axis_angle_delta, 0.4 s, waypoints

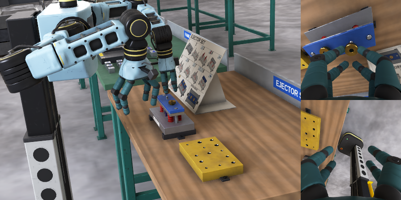R 245 -435 1117, -7 12 -99, -86 -51 0, 70, tips 19 -44 131, 19 43 131, -19 43 131, -19 -43 131. L 397 98 970, 9 -2 -100, 16 99 0, 23, tips 18 20 131, 19 -19 131, -19 -12 129, -19 11 129. Base. Camera 227 -1545 1521, 5 94 -34, 99 -8 -8

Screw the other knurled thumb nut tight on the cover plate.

right rotation: -0.89 -0.46 0.03 0.1; gripper: 7.1; thumb: 0.0 0.0 0.0; index: 0.0 0.0 0.0; middle: 0.0 0.0 0.0; ring: 0.0 -0.1 0.0
left position: 0.0 0.0 -1.0; gripper: 0.7; thumb: 0.0 -0.5 -0.1; index: 0.0 0.9 -0.2; middle: 0.0 -0.1 0.0; ring: 0.0 0.0 0.0
base: 0.0 0.0 0.0
